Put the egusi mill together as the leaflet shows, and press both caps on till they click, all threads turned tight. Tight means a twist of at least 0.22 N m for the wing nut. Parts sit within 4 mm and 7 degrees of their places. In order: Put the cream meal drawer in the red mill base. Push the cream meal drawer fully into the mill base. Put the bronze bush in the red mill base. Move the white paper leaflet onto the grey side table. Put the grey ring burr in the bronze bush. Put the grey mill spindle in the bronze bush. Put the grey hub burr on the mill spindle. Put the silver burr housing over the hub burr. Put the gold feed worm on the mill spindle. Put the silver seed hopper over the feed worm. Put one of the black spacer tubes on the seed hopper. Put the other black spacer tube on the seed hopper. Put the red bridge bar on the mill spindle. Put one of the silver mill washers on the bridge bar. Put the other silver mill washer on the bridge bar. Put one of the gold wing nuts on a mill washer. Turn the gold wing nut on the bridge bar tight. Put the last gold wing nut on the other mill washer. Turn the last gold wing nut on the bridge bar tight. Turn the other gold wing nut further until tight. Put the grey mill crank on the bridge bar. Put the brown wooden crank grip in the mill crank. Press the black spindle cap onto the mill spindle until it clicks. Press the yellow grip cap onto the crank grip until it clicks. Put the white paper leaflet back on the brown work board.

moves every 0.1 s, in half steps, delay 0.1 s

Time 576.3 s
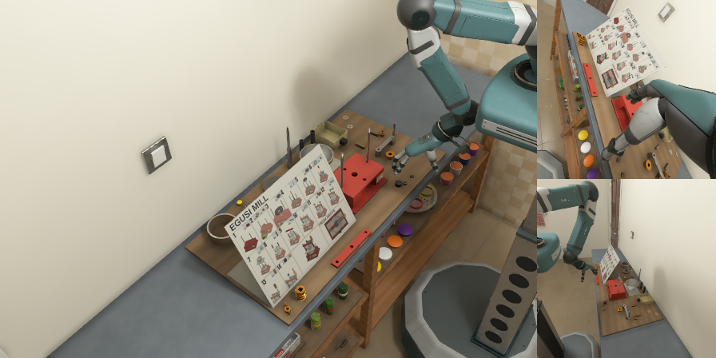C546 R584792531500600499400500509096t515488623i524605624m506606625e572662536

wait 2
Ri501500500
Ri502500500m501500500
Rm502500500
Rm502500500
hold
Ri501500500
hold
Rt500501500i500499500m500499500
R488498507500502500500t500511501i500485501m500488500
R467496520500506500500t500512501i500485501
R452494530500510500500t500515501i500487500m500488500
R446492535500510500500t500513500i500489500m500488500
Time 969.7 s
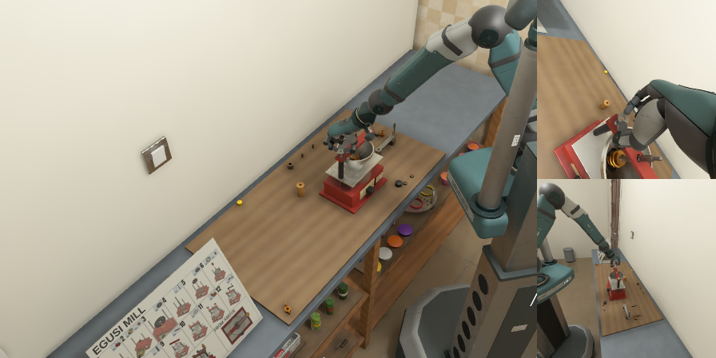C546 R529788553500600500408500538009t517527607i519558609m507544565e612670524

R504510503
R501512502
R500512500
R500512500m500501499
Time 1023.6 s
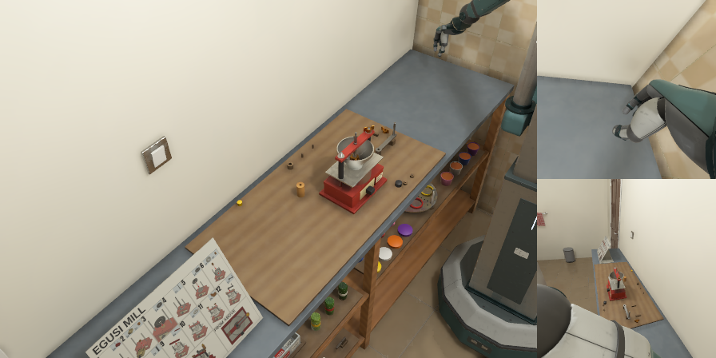C546 R655810720482598491490507599016t515525624i515568625m506543575e695700634

R497498499
B496500499
B489500501
R499500498 B481500500
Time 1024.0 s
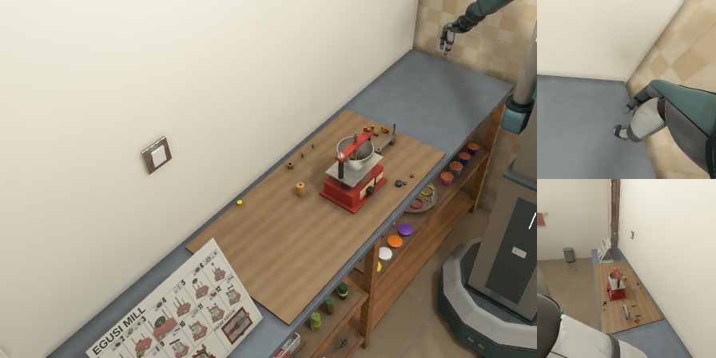C546 R655810720482598491490507599016t515525624i515568625m506543575e695700632

B474500500
B467500500
B460500500
B454500499
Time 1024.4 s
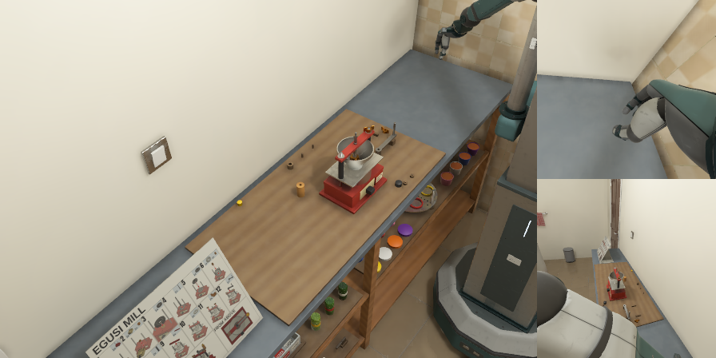C546 R645810710482598491490507599016t515525624i515568625m506543575e686700623

B448500499
B443500499
B439500499
B435500499
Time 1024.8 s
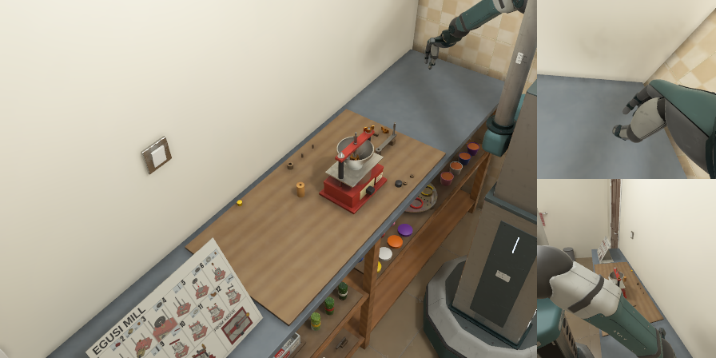C546 R630810692482598491491507599016t515525624i515568625m506543575e670700605

B431500499
B429500499
B427500499
B426500499
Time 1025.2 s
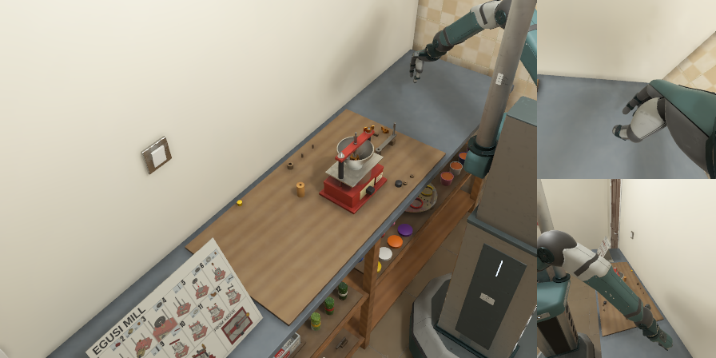C546 R610810671482598491491507599016t515525624i515568625m506543575e650700584

B426500499
B427500499
B427500499
B429500499
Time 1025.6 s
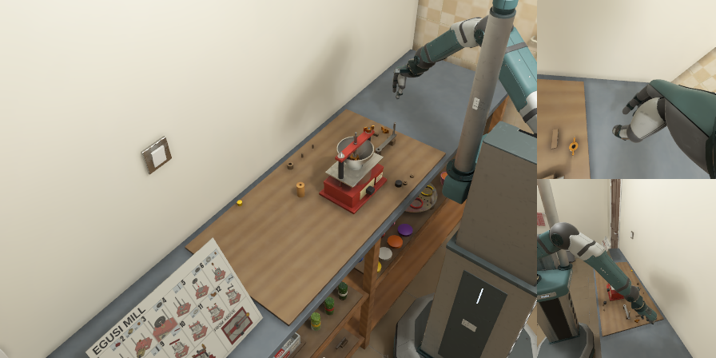C546 R589810648482598492491507599016t515525624i515568625m506543575e629700561

B433500499
B437500499
B441500499
B445500499
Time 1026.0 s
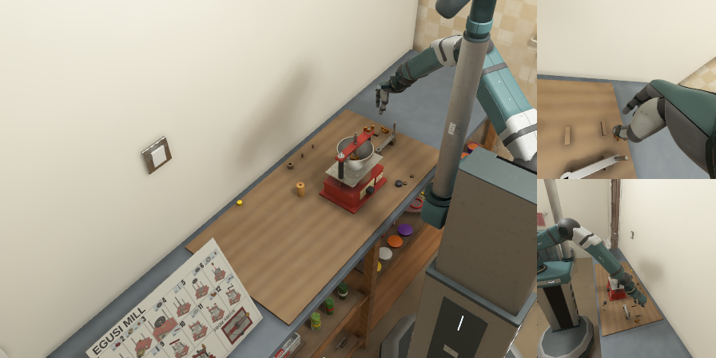C546 R569810626482598492491507599016t515525624i515568625m506543575e610700541

B451500499
B457500500
B464500500
B470500500
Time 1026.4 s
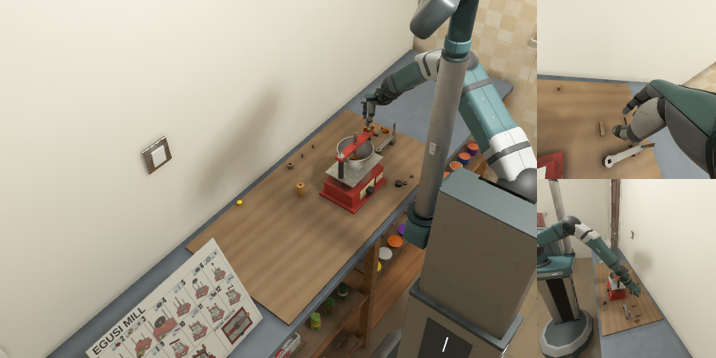C546 R557810613482598492491507599016t515525624i515568625m506543575e597700527

B477500500
B485500500
B493500500
hold
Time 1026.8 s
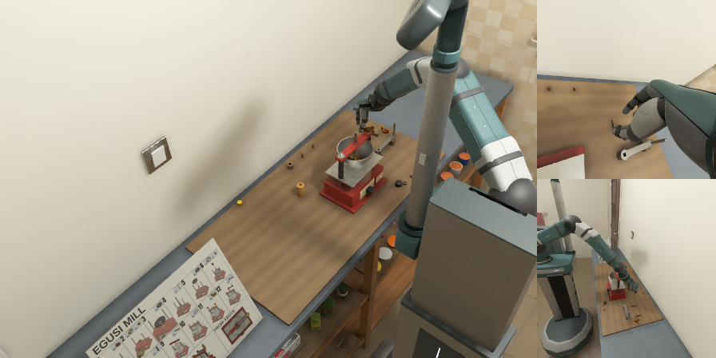C546 R553810609482598492491507599016t515525624i515568625m506543575e593700522

hold
hold
hold
R521506517500504500500
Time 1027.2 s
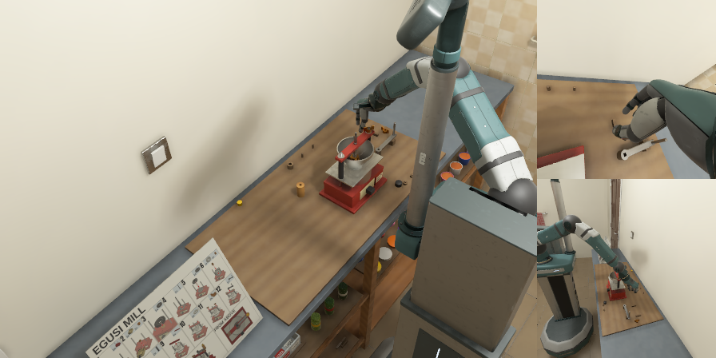C546 R553810609482598492491507599016t515525624i515568625m506543575e593700522

R544514537500508500500
R567524559500514500500
R582528572500516500500
R595532579500518500500
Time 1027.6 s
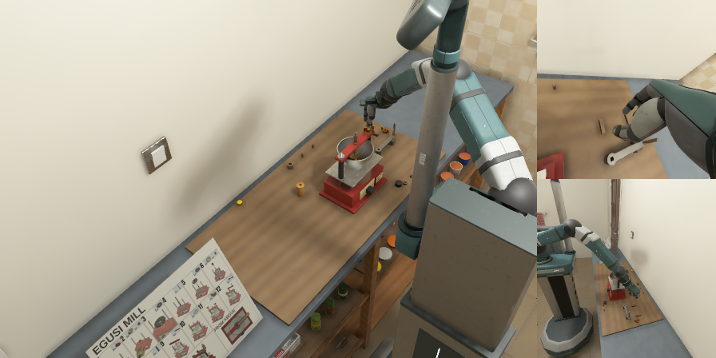C546 R566814621481598493500507600016t515525624i515568625m506543575e598708528

R597534580502518499500
R588532574503516501500
R570532560503512501500
R547534538502508499500
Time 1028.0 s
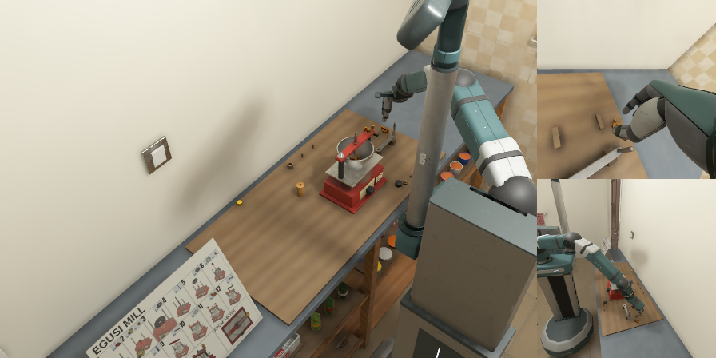C546 R583821636480598496512507599016t515525624i515568625m506543575e605723535

R526536517
R510524506
hold
hold
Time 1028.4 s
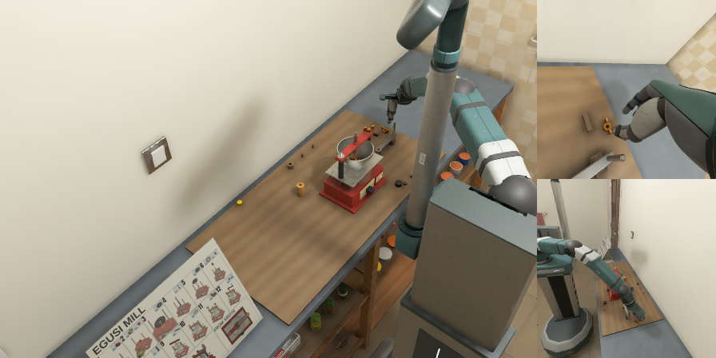C546 R586826638480598496513507599016t515525624i515568625m506543575e607729536

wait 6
R502500499
hold
hold
hold
R497520499
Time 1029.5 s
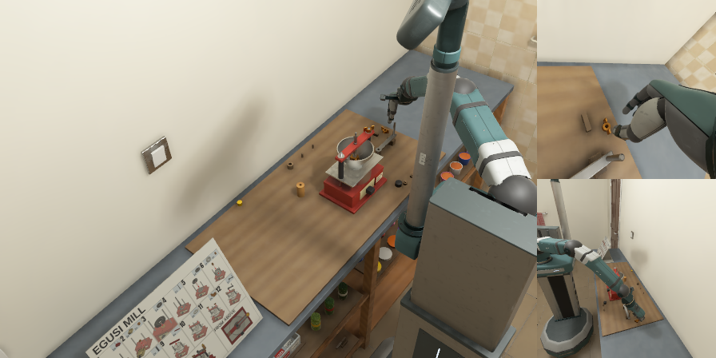C546 R586826638480598496513506599016t515525624i515568625m506543575e607728536

R493540499
R490554498
R488550499500498500500
R490546498
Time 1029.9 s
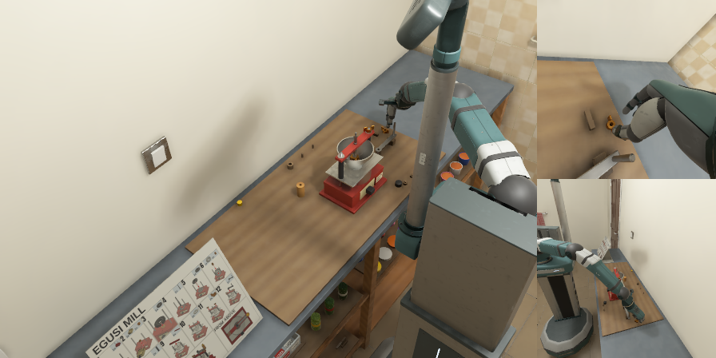C546 R585835638480598496513507599016t515525624i515568625m506543575e606737537

R492536497
R496522497
hold
Ri500501500
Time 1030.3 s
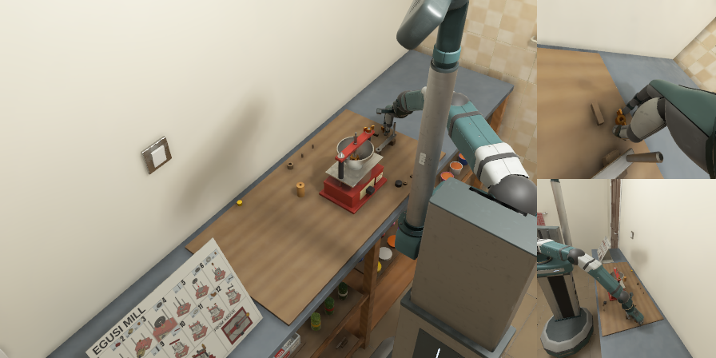C546 R584841638480598496512507599016t515525624i515568625m506543575e606741537

hold
Rt500505500i500495500
Ri500496500
Rt500505500i500495500
Rt500504500i500494500
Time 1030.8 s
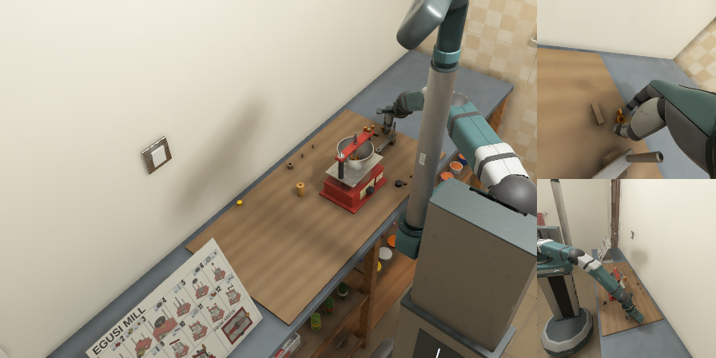C546 R584841638480598496512506599010t515530624i515566626m506543575e606741537

Rt500504500
Rt500504500i501493500
Rt500504500i501492499
Rt500501500i501495499
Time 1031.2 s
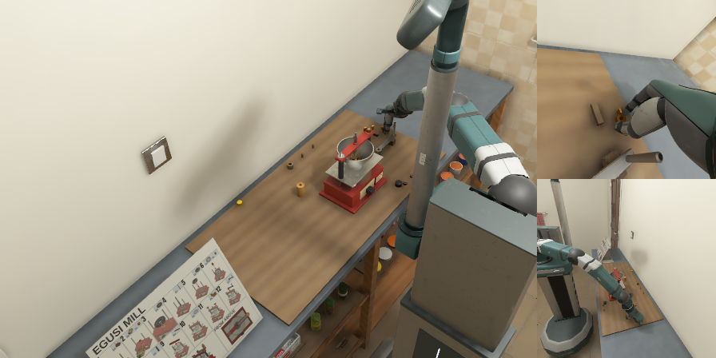C546 R584841638480598496512506599005t515532625i515562627m506543575e606741537

Rt500505498i501493497m500500498
Rt501510496i502490496m500500497
Rt501512496i502489496
Rt501508498i501493498m500500497
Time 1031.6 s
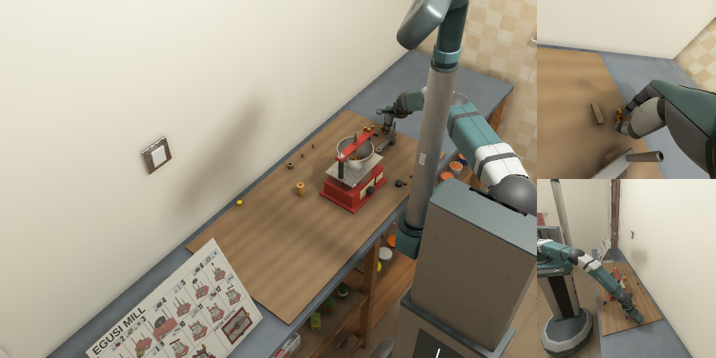C546 R584841638480598496512507599004t515533624i516560625m506544572e606741537

Rt500504499i500496499m500500497
Rm500500497
Rt501505499m500500497
Rm500500497
hold
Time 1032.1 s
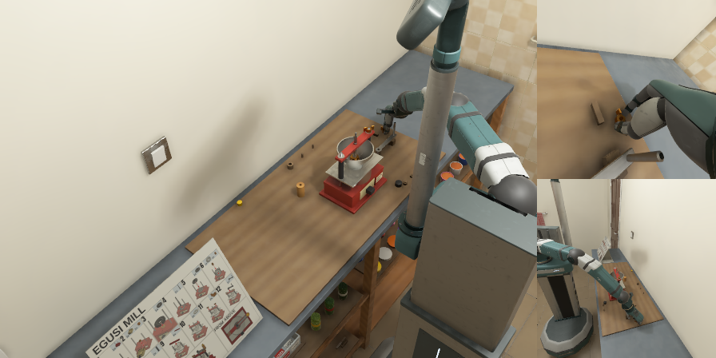C546 R584841638480598496512507599005t515532624i515561625m507544569e606741537

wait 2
Rm499498499
hold
Rm499498499
Rm499498498
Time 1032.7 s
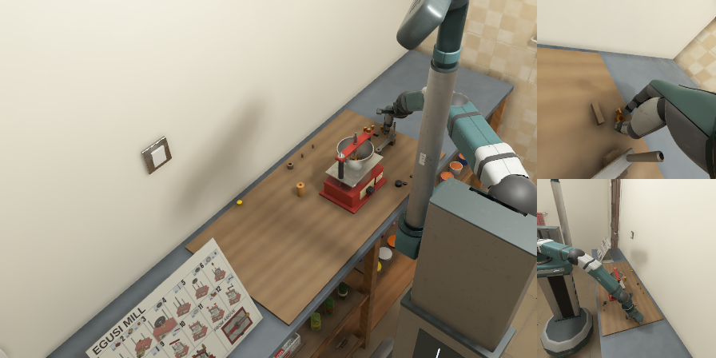C546 R584841638480598496512507599004t515532624i515561625m506542566e606741537

hold
Rm500499498
hold
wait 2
R500474500
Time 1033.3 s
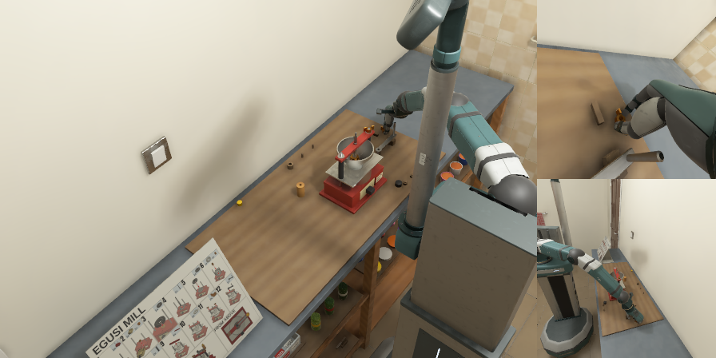C546 R584841638480598496512507599003t515532624i515561625m506540564e606741537

R500444500
R500414500
R499396498
R496380497
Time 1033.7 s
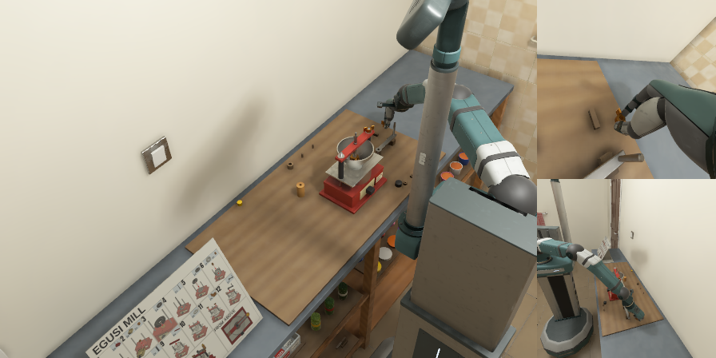C546 R584825638480598496512506599003t516533624i515561626m506540564e606727536

R491376491
R476380472500496500500
R458394449500492500500
R439420427497488499500
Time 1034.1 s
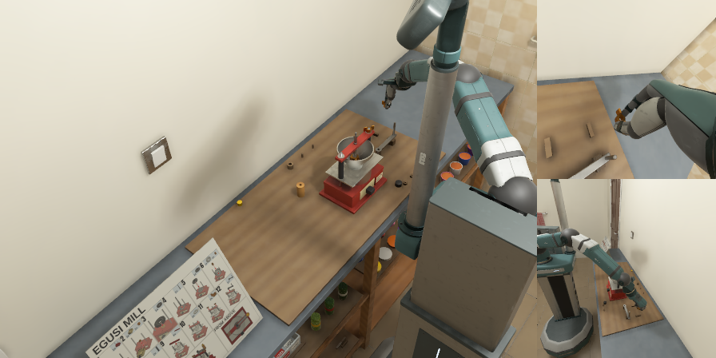C546 R580803634480598496510506599003t516533624i515561626m506540564e604706528

R423448412497484499500
R415468405497482499500
R414476401500482500500
R413478400500482500500
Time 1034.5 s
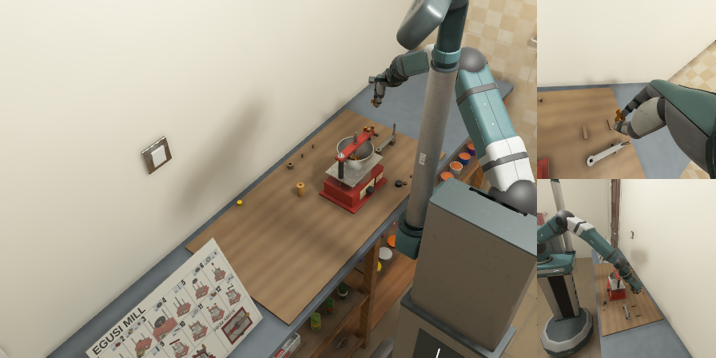C546 R565792615481598494499506600003t516533624i515561626m506540564e599690517

R410478399498480501500
R409480401497480499500
R409480401497478499500
R410478399498478501500
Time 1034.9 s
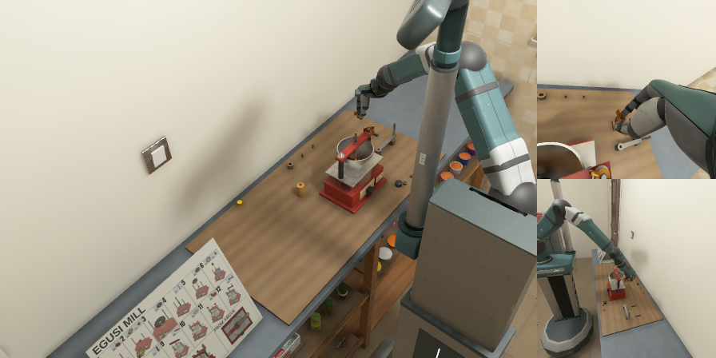C546 R545787592483598490482506598003t516533624i515561626m506540564e593681506

R409478397500478500500
R410478399500476500500
R417478400498476501500
R450480402498482501500
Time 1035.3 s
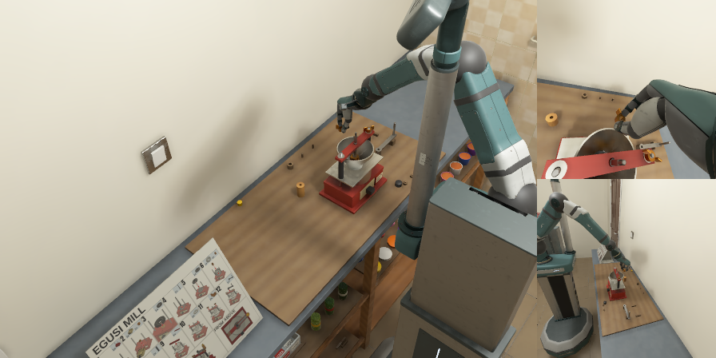C546 R529783574484598488468506595003t516533624i515561626m506540564e589675495

R486482405498488501500
R516486422
R530496442
R522512467
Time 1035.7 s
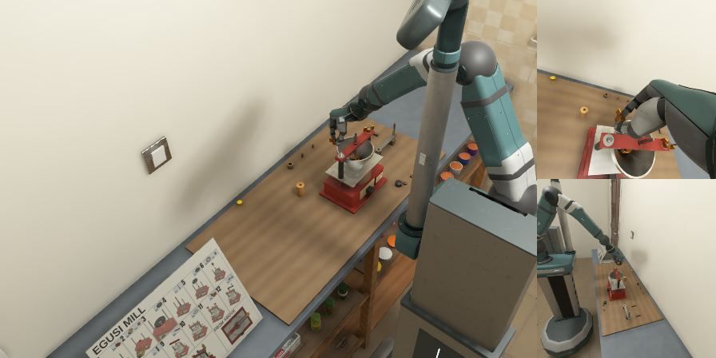C546 R528779556485598487461506592003t516533624i515561626m506540564e593668485

R510524484
R502520495
hold
hold
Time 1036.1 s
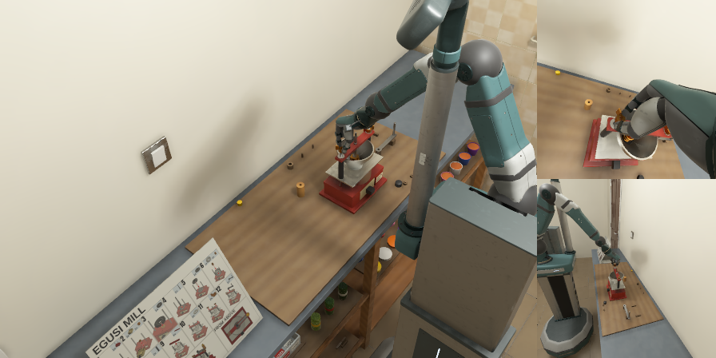C546 R531783553485598487461507592003t516533624i515561626m506540564e592668485

hold
hold
hold
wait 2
R502502499501500502500
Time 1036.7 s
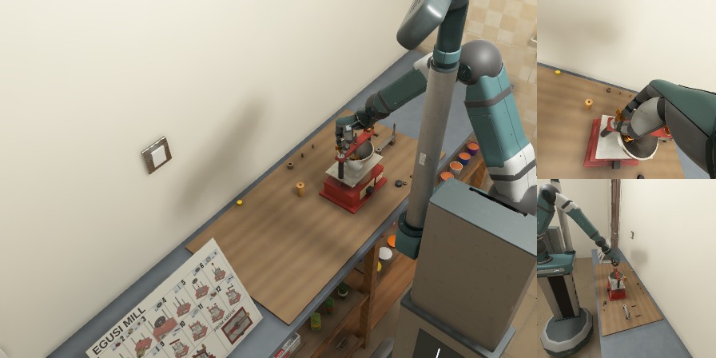C546 R531783553485598487461507592003t516533624i515561626m506540564e592668485

R504504498502502504500
R504508498
R503510496501502502500
R501512497
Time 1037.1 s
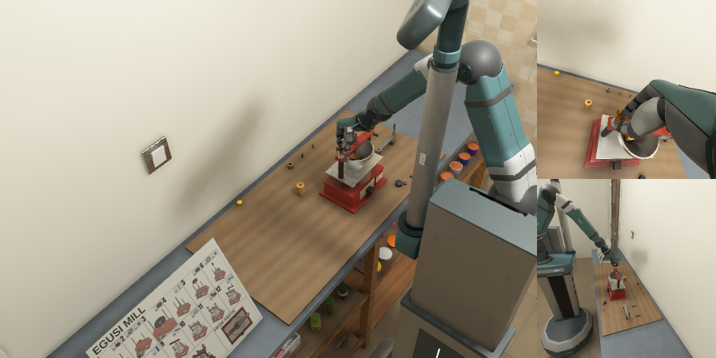C546 R531785552483598488463505593003t516533624i515561626m506540564e592668486

R500512500
R500512500
R502510499
R502506499
